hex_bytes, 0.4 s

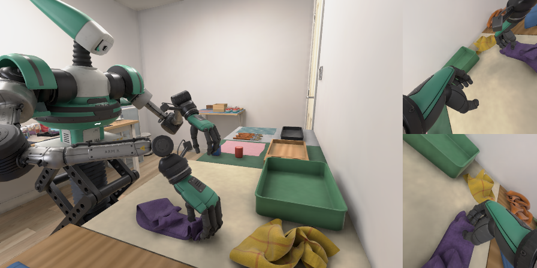R -9 336 441, -8 100 4, 92 9 -37, 26, tips 15 26 124, 21 70 126, 4 63 125, -13 60 122, -28 64 109. L 1 225 706, 7 99 -8, -75 10 66, 42, tips 15 -18 125, 21 -75 126, 4 -75 125, -12 -76 121, -27 -78 109. Base. Camera 352, -1 22 97, 100 4 0

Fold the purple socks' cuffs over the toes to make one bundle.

8017B880F887804805E2680183E8028007A37F68007B48037FF7A17F67FC7AD8008008008008008008008F3800800800800800800800800800800800800800800800800800800
